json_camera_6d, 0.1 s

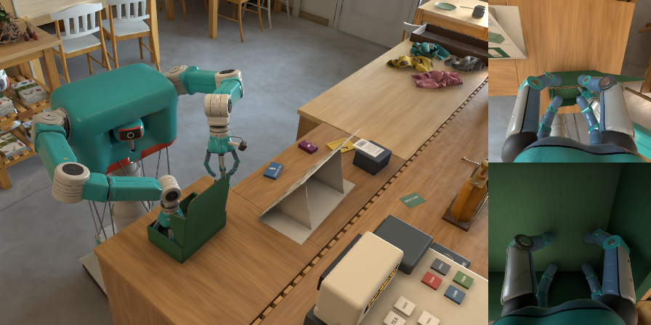R -251 251 1511, -6 78 62, -99 3 -14, 62, tips 0 -38 123, 38 0 124, 0 38 123, -38 0 123. L -67 30 1347, 4 91 42, 12 41 -91, 38, tips 0 26 123, 25 0 123, 0 -25 123, -25 0 123. Base. Camera 1973, 5 -78 -63
{"right": {"position": [-0.251, 0.251, 1.511], "rotation": [0.129, 0.624, -0.771, -0.990, 0.034, -0.138], "gripper": 0.062, "thumb": [0.000, -0.038, 0.123], "index": [0.038, 0.000, 0.124], "middle": [0.000, 0.038, 0.123], "ring": [-0.038, 0.000, 0.123]}, "left": {"position": [-0.067, 0.030, 1.347], "rotation": [0.992, -0.088, 0.091, 0.119, 0.408, -0.905], "gripper": 0.038, "thumb": [0.000, 0.026, 0.123], "index": [0.025, 0.000, 0.123], "middle": [0.000, -0.025, 0.123], "ring": [-0.025, 0.000, 0.123]}, "base": [0.000, 0.000, 0.000]}

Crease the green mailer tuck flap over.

{"right": {"position": [-0.254, 0.260, 1.517], "rotation": [0.130, 0.631, -0.765, -0.990, 0.033, -0.141], "gripper": 0.063, "thumb": [0.000, -0.038, 0.123], "index": [0.039, 0.000, 0.125], "middle": [0.000, 0.039, 0.123], "ring": [-0.041, 0.000, 0.124]}, "left": {"position": [-0.069, 0.055, 1.367], "rotation": [0.986, 0.005, 0.165, 0.140, 0.507, -0.851], "gripper": 0.038, "thumb": [0.000, 0.026, 0.123], "index": [0.025, 0.000, 0.123], "middle": [0.000, -0.025, 0.123], "ring": [-0.026, 0.000, 0.123]}, "base": [0.000, 0.000, 0.000]}
